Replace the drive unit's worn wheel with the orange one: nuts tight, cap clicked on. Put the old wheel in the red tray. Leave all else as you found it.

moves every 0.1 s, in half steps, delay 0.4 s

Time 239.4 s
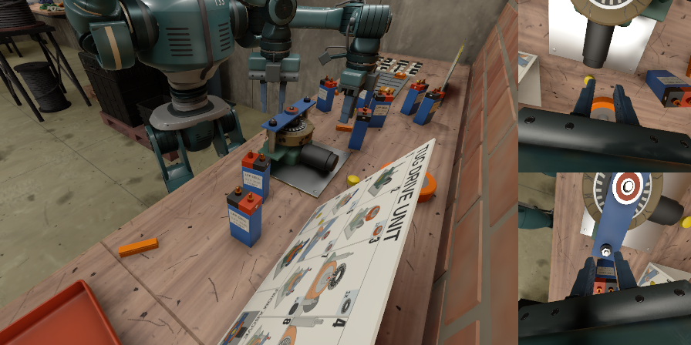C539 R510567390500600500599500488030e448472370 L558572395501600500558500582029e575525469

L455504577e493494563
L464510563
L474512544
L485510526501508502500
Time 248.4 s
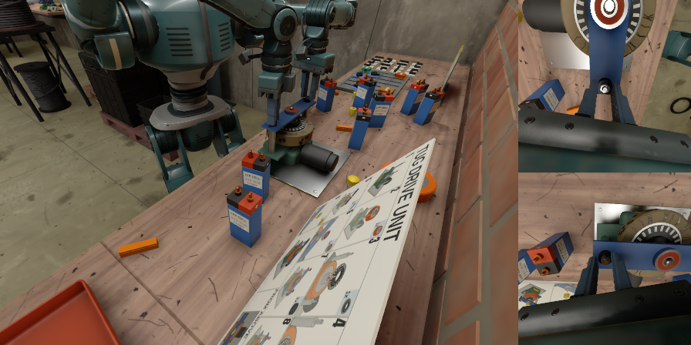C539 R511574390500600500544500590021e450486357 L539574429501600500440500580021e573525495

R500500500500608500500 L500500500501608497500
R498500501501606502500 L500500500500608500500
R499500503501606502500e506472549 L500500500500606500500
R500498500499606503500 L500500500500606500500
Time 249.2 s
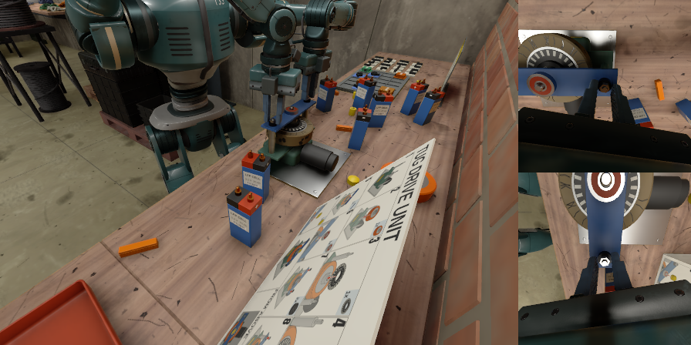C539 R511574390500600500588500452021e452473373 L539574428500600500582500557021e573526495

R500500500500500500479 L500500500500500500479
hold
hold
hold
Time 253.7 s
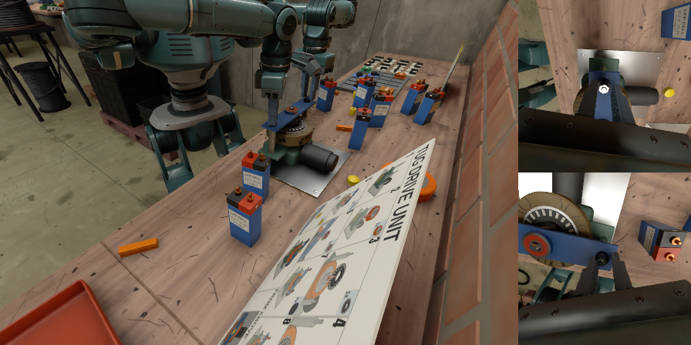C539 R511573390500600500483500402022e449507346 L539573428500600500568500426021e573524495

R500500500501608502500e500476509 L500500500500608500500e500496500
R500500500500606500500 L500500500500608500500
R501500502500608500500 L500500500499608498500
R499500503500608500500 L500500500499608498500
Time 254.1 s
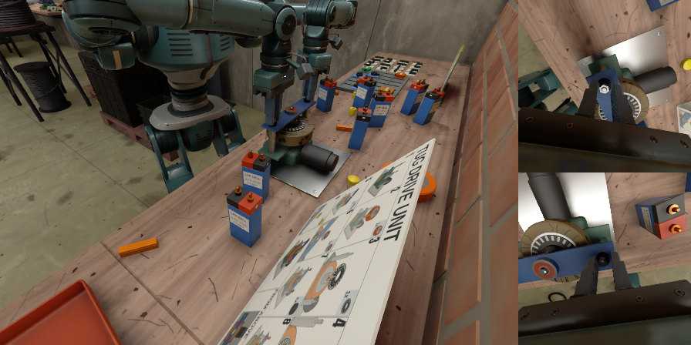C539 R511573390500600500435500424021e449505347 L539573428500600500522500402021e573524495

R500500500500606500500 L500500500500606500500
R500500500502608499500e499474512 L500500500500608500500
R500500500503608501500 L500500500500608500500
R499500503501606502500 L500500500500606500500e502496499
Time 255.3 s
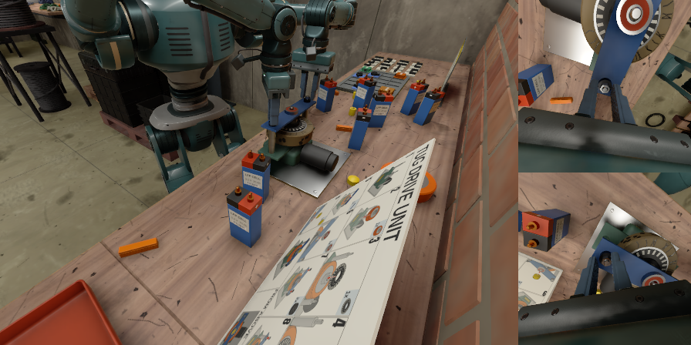C539 R511573390500600500498500600021e450490354 L539573428500600500419500558021e573525495

R501500502501606502500 L500500500500608500500
R500500500501606502500 L500498500499606498500
R500498500500606500500 L500500500499606498500
R500498500500608500500 L500500500502608499500e502498499
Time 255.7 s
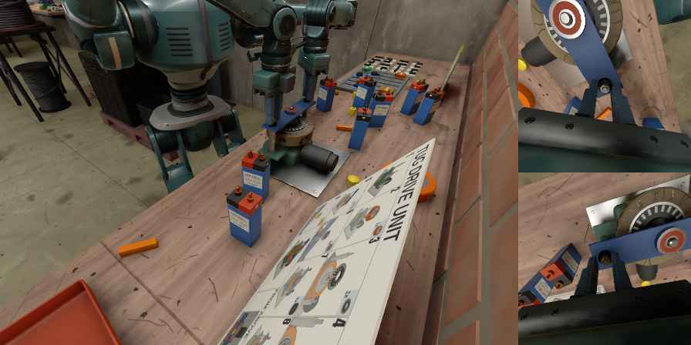C539 R511573390500600500571500571021e450483359 L539573428500600500486500599021e573525495

R499500503501608502500 L501500502502608499500
R498500501501600502500 L500500500500600500500
R500500500501562502500 L500502500500564500500
L500500500
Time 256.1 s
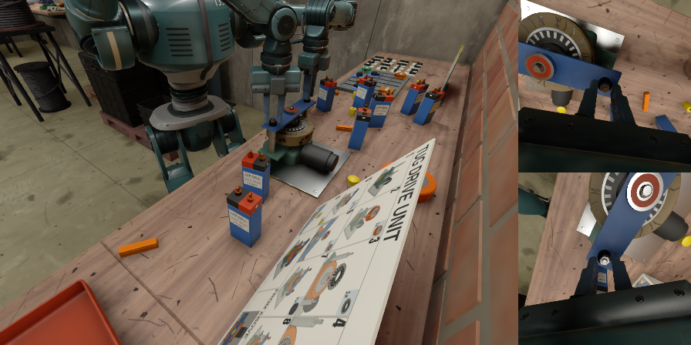C539 R511573390500600500600500498021e451476367 L539573428500600500562500579021e573526495

R500500500500502500500
R500500500500500500479 L500500500500500500479
L500500500
hold
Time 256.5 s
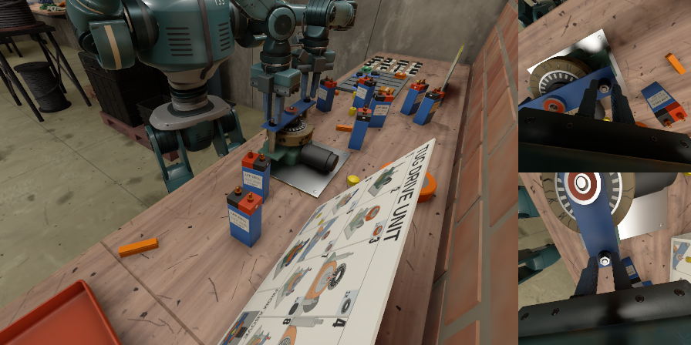C539 R511573390500600500577500436021e452472375 L539573429500600500597500523021e573526495

hold
R500502500500492500500 L502500499500492500500
R500502500500454500500 L502500499500454500500
R500500500500412500500 L502500499500414500500
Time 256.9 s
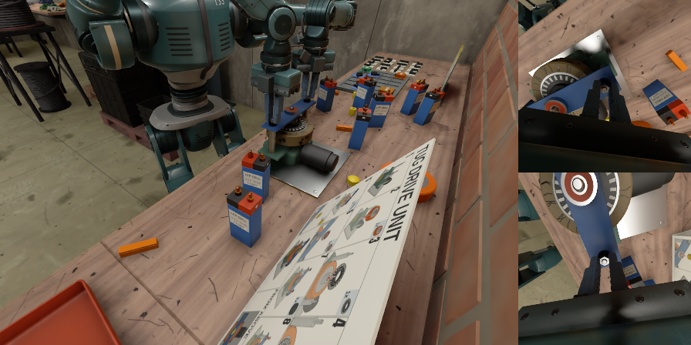C539 R511573390500600500576500435014e452472375 L539573428500600500598500521013e573526495

R500500500499394498500 L502500499500396500500e501494502
R499500498499392498500 L502500499500392500500
R499500498499390498500 L502500499500392500500
R499500498500390500500 L502500499500392500500
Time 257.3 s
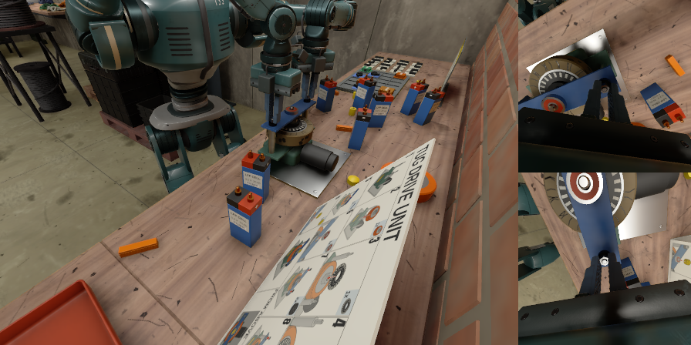C539 R511573390500600500585500447012e452473373 L539573428500600500594500535012e573526495

R499500498500390500500 L502500499500392500500
R499502498499390498500e496520480 L502500499500390500500e499494503
R498502496499390498500e494530472 L502500499500390500500
R498502496500390500500 L502500499500390500500
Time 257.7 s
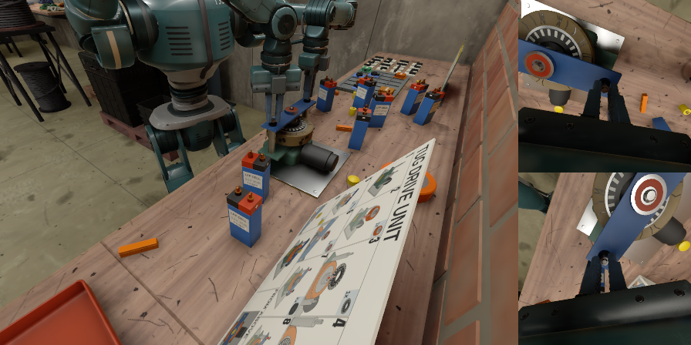C539 R511573390500600500597500525012e451478364 L539573428500600500541500591012e573525495

R498502496500390500500 L502500499500390500500
R500502496500392500500 L503498501500392500500
R499502494500390500500 L502498499500392500500
R499502494499390498500e496524484 L502498499500392500500
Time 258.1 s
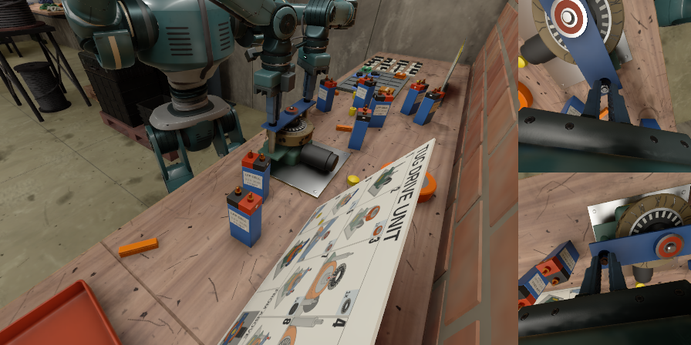C539 R511573390500600500548500588012e450485358 L539573428500600500463500593012e573525495

R499502494497392499500 L502498499500392500500e501494502
R499502494497390499500 L500498500500390500500
R498502492497390499500 L500498500500390500500
R498502492497392499500 L500498500500392500500
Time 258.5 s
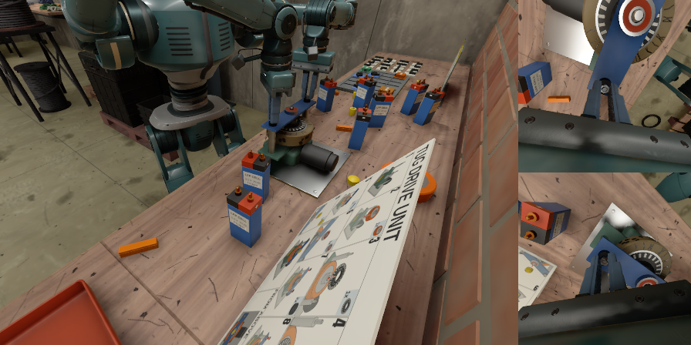C539 R511573391500600501467499594012e450493352 L539573428500600500407500537012e573525495

R498502492497390499500 L500498500500392500500
R500502491497390499500 L500498500500394500500
R500502491497390499500e497514495 L500498500500392500500e499492503
R500502491497390499500 L500498500501392502500
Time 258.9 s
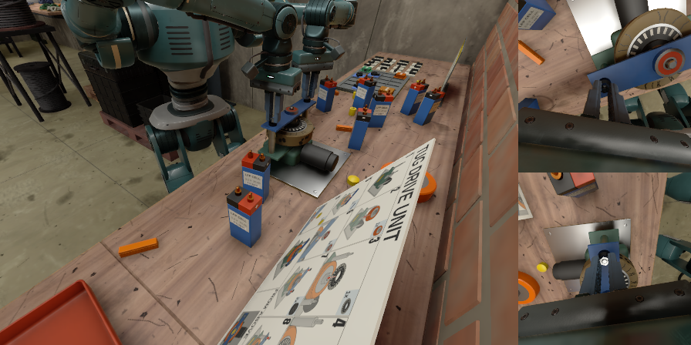C539 R511573391500600501408500540012e450498349 L539573428500600500409500459012e573525495

R500502491497392499500 L500498500501394502500
R500502491497390499500 L500498500500392500500
R500502491497390499500 L500498500500392500500
R500502491497398499500 L500498500500400500500
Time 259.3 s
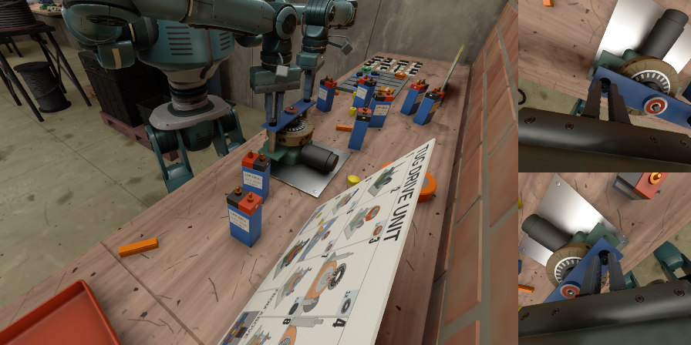C539 R511573391500600501409500460012e449502348 L539573428501600500467500406012e573524495

R500502491497438499500 L500498500500436500500
R500502491497478499500
hold
hold
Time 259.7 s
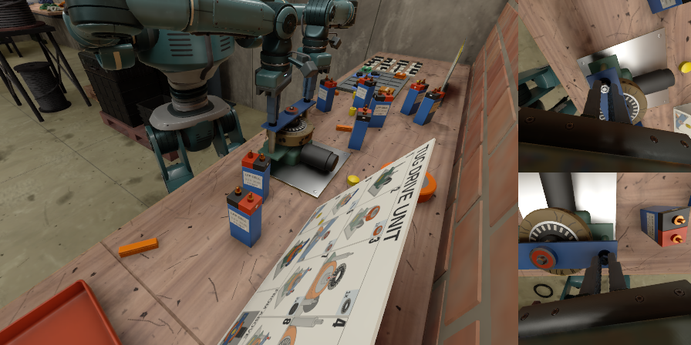C539 R511573391500600501468501405012e449507346 L539573428501600500545500411012e573524495

R500502491497502499510 L502498499500500500510
R500502491497502499509 L502498499500500500509
hold
hold
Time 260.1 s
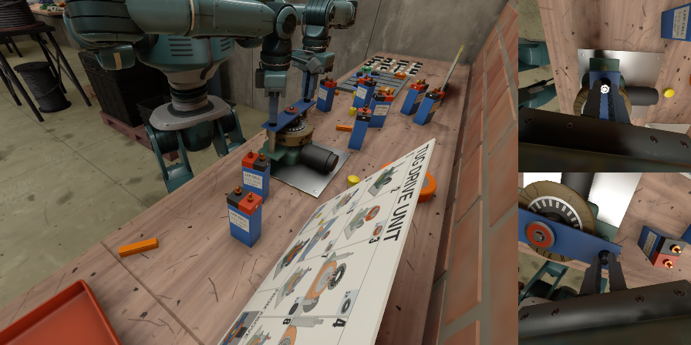C539 R511573391500600501496501400012e449509346 L539573428501600500568499427012e573524495

R500500500500510500500 L500502500500508500500
R500500500500546500500e500484504 L500502500500546500500e500494500
R500500500501584502500 L500500500500586500500
R502500499501604502500 L498500501500604500500
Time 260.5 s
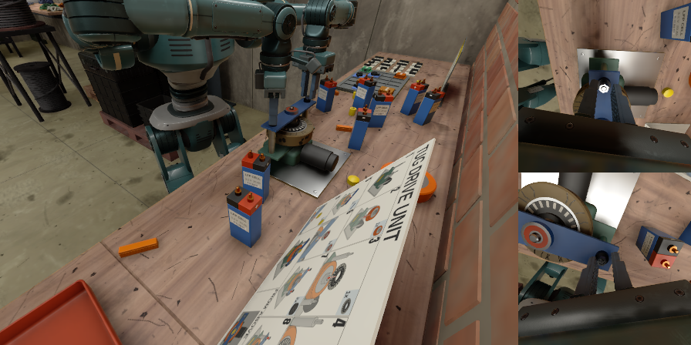C539 R511573390500600500496500400022e449508346 L539573428501600500568499427021e573524495

R502500499500608500500 L500500500502606499500
R500500500500606500500 L500500500502606499500
R498500501500608500500e499478507 L500500500500608500500
R501500502501608502500 L500500500500608500500
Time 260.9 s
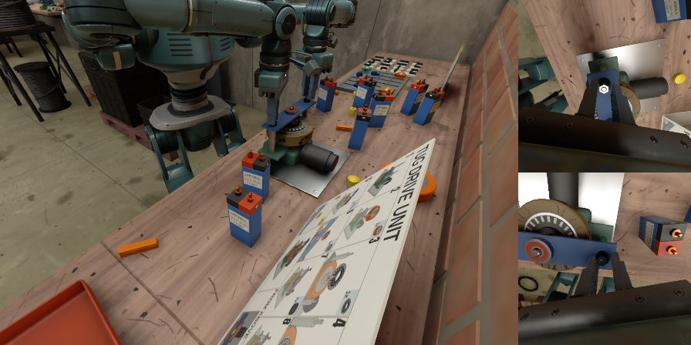C539 R511573390500600500464500407022e449506346 L539573428501600500541500409021e573524495

R501500502501608502500 L500500500500608500500e502498499
R500500500500606500500 L500500500500608500500
R500500500500608500500e499474512 L500500500500608500500
R498500501500608500500 L500500500500608500500
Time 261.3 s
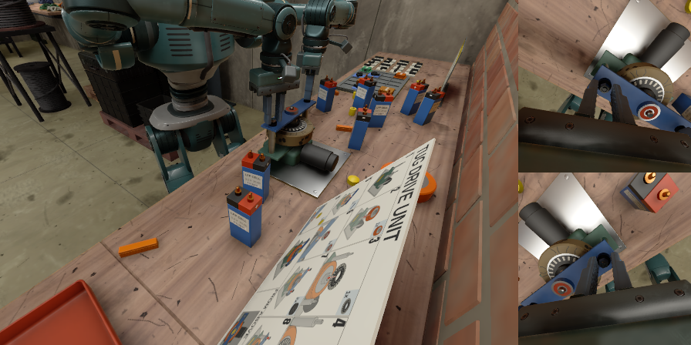C539 R511573390500600500408500461021e449503347 L539573428500600500463500407021e573525495

R500500500500606500500 L500500500499606498500e502498499
R500500500501608502500 L500500500499608498500
R501500502501608502500 L500500500500608500500
R501500502500608500500e501470518 L500500500500608500500
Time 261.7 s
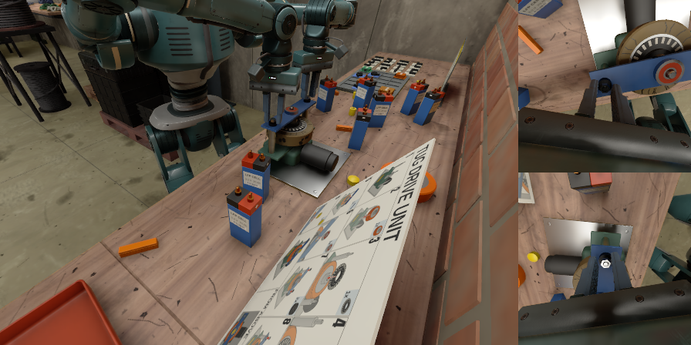C539 R511573390500600500409500540021e449498349 L539573428500600500407500463021e573525495

R500500500500608500500 L500500500500608500500
R498500501500606500500 L500500500502606499500e502498499
R500500500500608500500 L500500500502608499500
R500500500501606502500 L500500500500608500500
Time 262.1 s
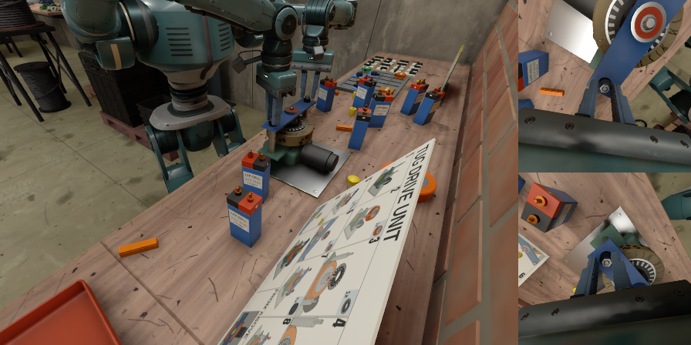C539 R511573390499600500465500594021e450493352 L539573428500600500409500541021e573525495

R501500502501606502500e502470529 L500500500500608500500
R501500502500608500500 L500500500500608500500e501496502
R500498500500608500500 L500500500500608500500
R498498501501608502500 L500500500500608500500
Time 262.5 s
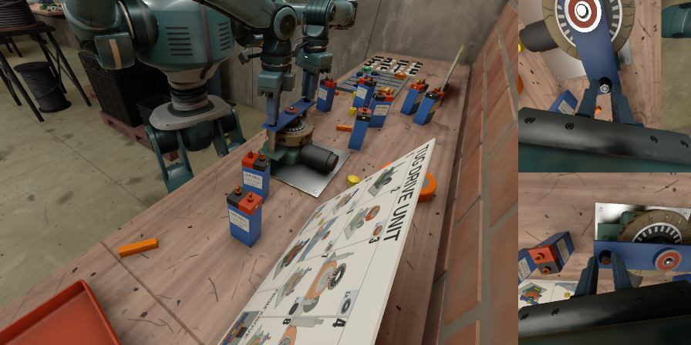C539 R511573390500600500544500590021e450486357 L539573428501600500466500594021e573525495

R498500501501608502500 L500500500500608500500
R501502502501606502500 L500500500500606500500
R501502502501598502500 L500500500499600498500
R500500500500564500500 L500500500499564498500
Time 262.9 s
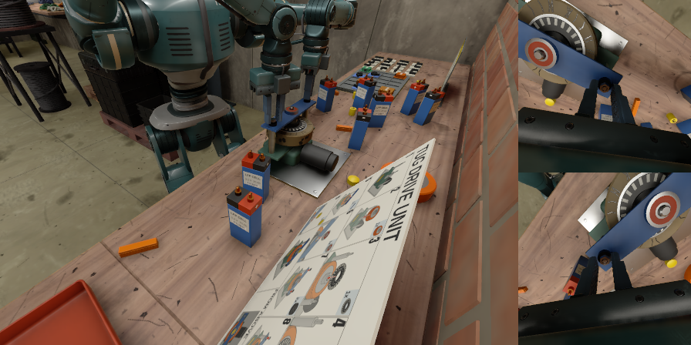C539 R511573390500600500595500531021e451480363 L539573428500600500544500590021e573525495

L500500500502522499500
hold
R500500500500500500479 L500500500500500500479
hold
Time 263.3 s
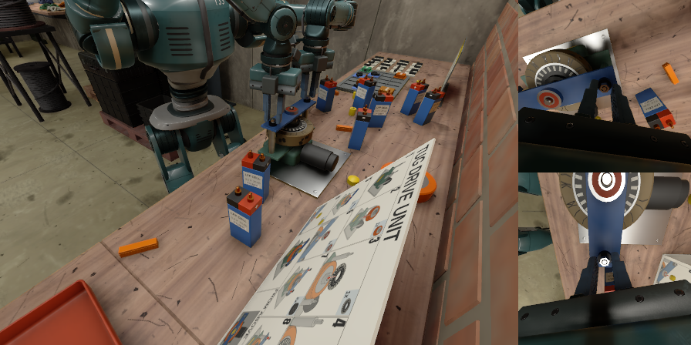C539 R511573390500600500589500454021e452474371 L539573428500600500595500532021e573526495

hold
hold
hold
hold
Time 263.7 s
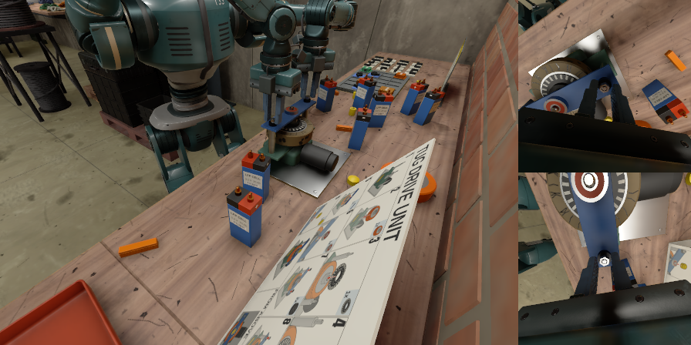C539 R511573390500600500584500445018e452473372 L539573428501600500598499522021e573526495

hold
hold
R500500500500492500500 L502500499500492500500
R500500500500454500500e498502496 L502500499500456500500e500492500
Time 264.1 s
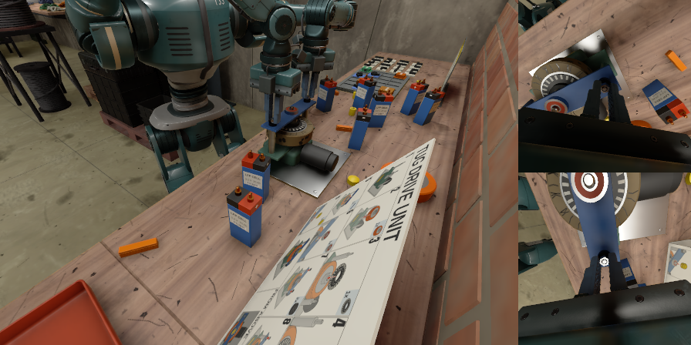C539 R511573390500600500584500445014e452473372 L539573428501600500598499522013e573526495

R500500500500414500500e494522469 L502500499500416500500
R500500500500396500500 L502500499500396500500
R500500500500394500500 L502500499500392500500
R499500498499392498500 L502500499498390501500
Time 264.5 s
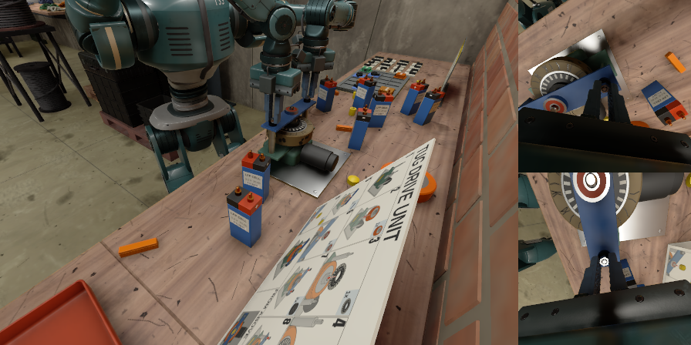C539 R511573390500600500587500451014e452473372 L539573428500600500596500528012e573526495

R499500498501392497500 L502500499500392500500
R499500498500392500500 L502500499500392500500e501494502
R499500498500394500500 L502500499500392500500
R498500496500392500500 L503500501499390498500
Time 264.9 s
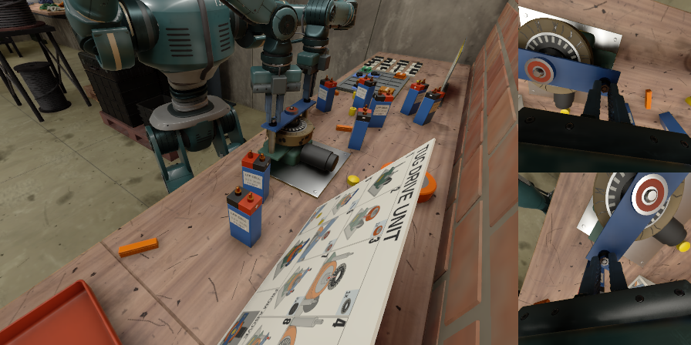C539 R511573390500600500597500525014e451479365 L539573428500600500550500586012e573525495

R498500496499392498500 L502500499499390498500
R498500496499392498500 L502500499500390500500
R497500495498394501500 L502500499500392500500
R497500495498394501500e498516492 L502500499500392500500e499494503
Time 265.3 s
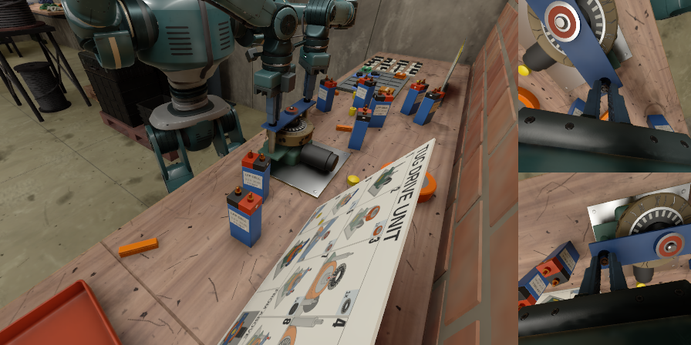C539 R511573390500600500549500587014e451485358 L539573428500600500473500596012e573525495

R499500494499394498500 L502500499500394500500
R502500495499392498500 L502500499500394500500
R502500495498392501500 L500500500500392500500
R500500496497394499500 L500500500500392500500
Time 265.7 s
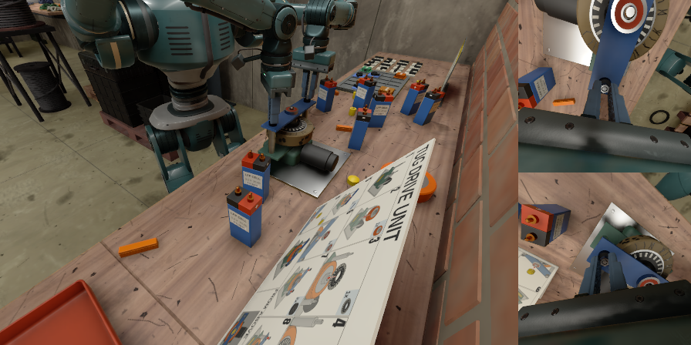C539 R511573390500600500470500596013e450492353 L539573428500600500411500547012e573525495

R499500494499394498500 L500500500500394500500
R499500494499392498500e498514492 L500500500500394500500e499494503
R499500494497394499500 L502500499500392500500
R499500494497394499500 L502500499500392500500
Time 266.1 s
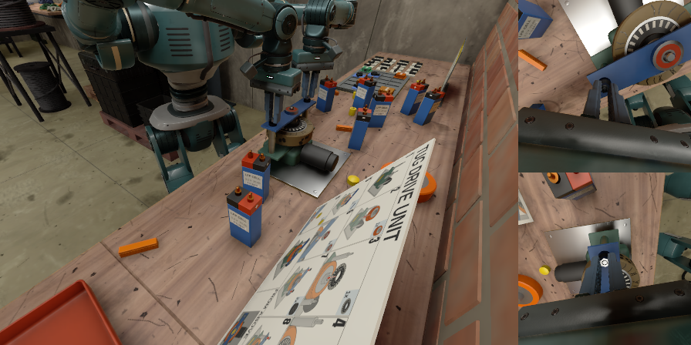C539 R511573390500600500411500545012e449497350 L539573428500600500405500469012e573525495

R499500494498392501500 L500500500500392500500
R499500494498394501500 L500500500500394500500
R499500494497394499500 L500500500500394500500
R498500492497392499500e497510495 L500500500500392500500e499494503
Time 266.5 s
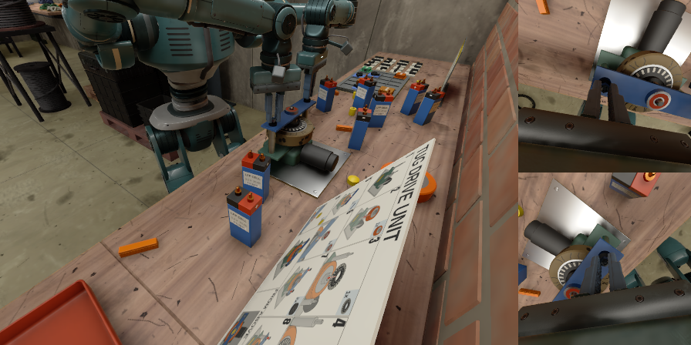C539 R511573390501600500406501466012e449501348 L539573428500600500457500410012e573524495

R498500492497400499500e497512495 L500500500500400500500
R498500492498438501500 L500500500500436500500
R498500492498478501500
hold
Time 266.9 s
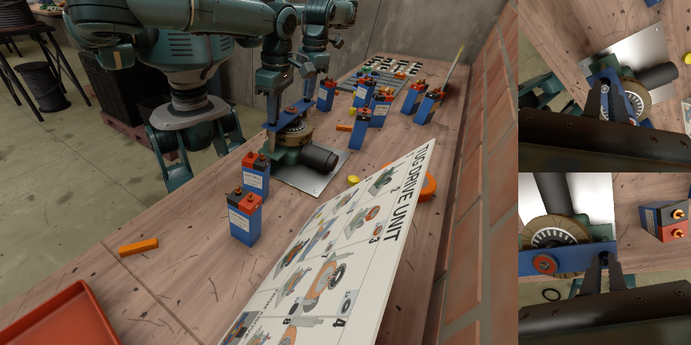C539 R511573391500600501459501409012e449506346 L539573428501600500534500406012e573524495

L500500500500500500500
hold
R498500492498502501510 L500500500500502500510
R498500492498502501509 L500500500500502500509
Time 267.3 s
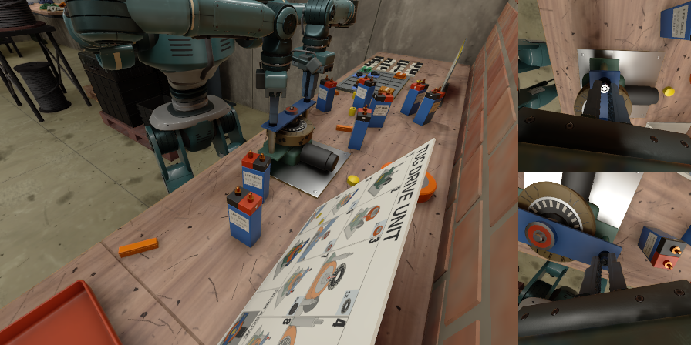C539 R511573391500600501497501400012e449508346 L539573428501600500567500426012e573524495

hold
hold
R499500498498508501500 L500500500500508500500
R500500500498546501500 L500500500500544500500
R500500500500586500500 L500500500500584500500
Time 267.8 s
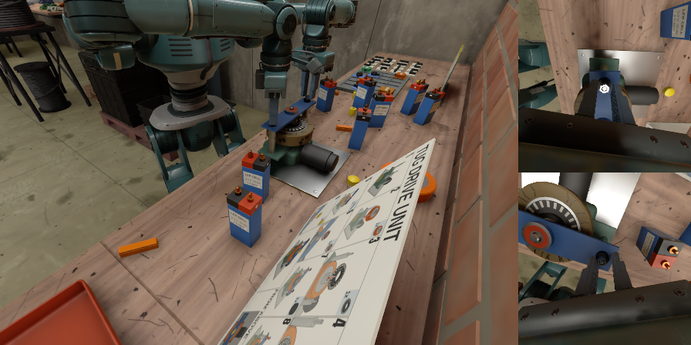C539 R511573390500600501496501400022e449508346 L539573428501600500567500426021e573524495

R500500500500604500500 L500500500500604500500
R500500500500608500500e498480505 L502500499502608499500
R500500500500606500500 L502500499502606499500e500494500
R500500500500608500500 L500500500500608500500
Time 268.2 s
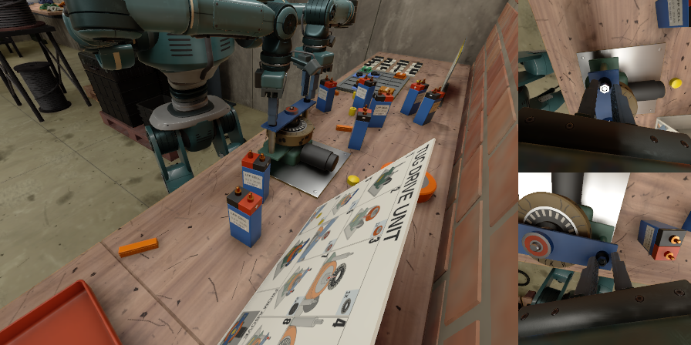C539 R511573390500600500474500403021e449508346 L539573429501600500549500413021e573524495

R500500500500608500500 L500500500500608500500
R500500500500608500500e500478509 L500500500500608500500
R500500500503606501500 L500500500500608500500
R501500502503606501500 L500500500500608500500
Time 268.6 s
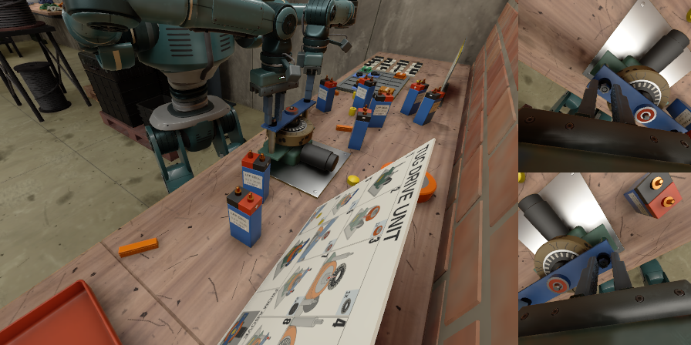C539 R511573390500600500413500451021e449504347 L539573428500600500472501404021e573524495

R501500502500608500500 L500500500499608498500
R500500500500608500500e500470513 L500500500499606498500
R498498501500606500500 L500500500500606500500
R500500500501606502500 L500500500500608500500
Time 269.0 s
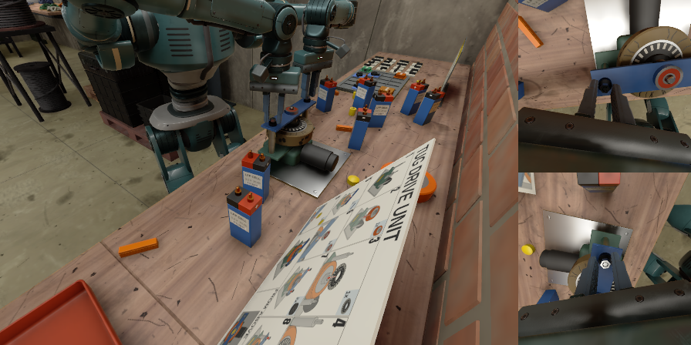C539 R511573390500600500405500530021e449500349 L539573428500600500411500455021e573524495

R500500500501608502500 L500502500500608500500e502498499
R500498500500608500500 L500502500502608499500
R499500503500608500500e503468521 L500500500500608500500
R501500502500606500500 L500500500500606500500
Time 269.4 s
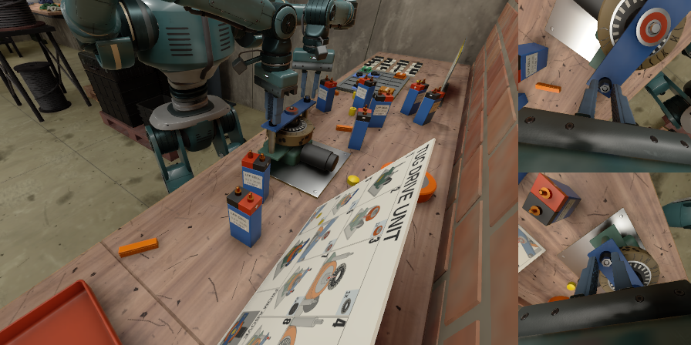C539 R511573390500600500455500589021e449494351 L539573428500600500405500533021e573525495

R501500502501608502500 L500500500500608500500
R500500500501608502500 L500500500500608500500
R500500500501608502500 L500500500500608500500e502496499
R501500502500606500500e503466535 L500500500499606498500
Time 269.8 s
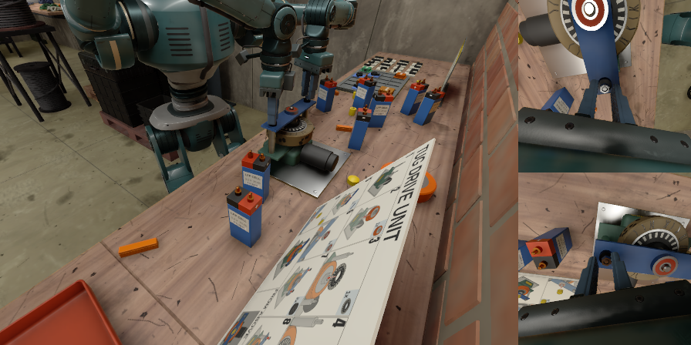C539 R511573390500600500534500594021e450489355 L539573428500600500458500591021e573525495

R501500502500606500500 L500500500499606498500
R498498501501606502500 L500500500502608499500
R498500501501606502500 L500500500502608499500
R500500500501600502500 L500500500500600500500
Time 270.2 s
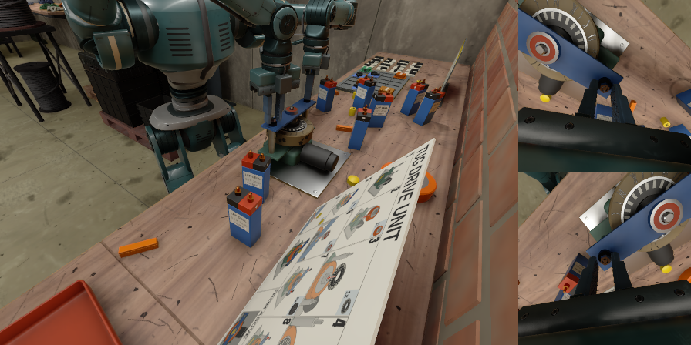C539 R511573390500600500591500540021e450483360 L539573428500600500537500593021e573525495

R501500502500562500500 L501500502500562500500
R500498500500522500500 L500500500500522500500
R500500500
R502500499500500500479 L499500498500500500479
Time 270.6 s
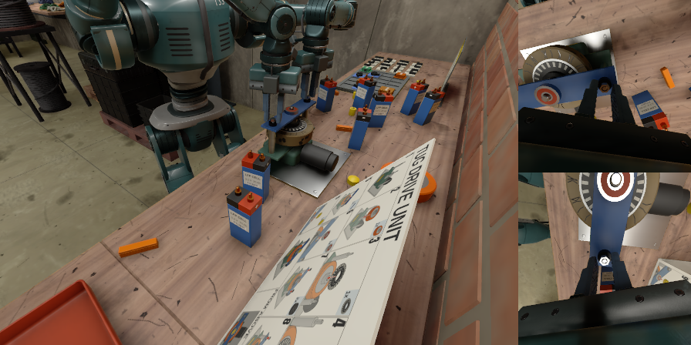C539 R511573390500600500593500463021e451476368 L539573428501600500592499539021e573525495

R500500500
hold
hold
R500500500500492500500 L501500502500492500500
